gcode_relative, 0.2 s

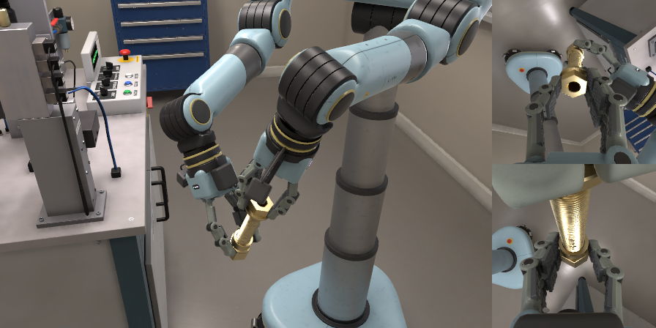R 570 -19 965, 9 52 -85, 98 -19 -1, 36. L 581 28 1077, -10 -36 -93, 13 -93 35, 32. Camera 1023 301 1471, -70 -48 -53, -56 83 0

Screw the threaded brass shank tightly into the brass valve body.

T1 G91 G1 X0.0 Y0.0 Z0.0 A0.0 B0.0 C0.0 S0.1
T2 G91 G1 X-0.6 Y-0.3 Z0.4 A-0.1 B0.2 C-0.7 S0.0
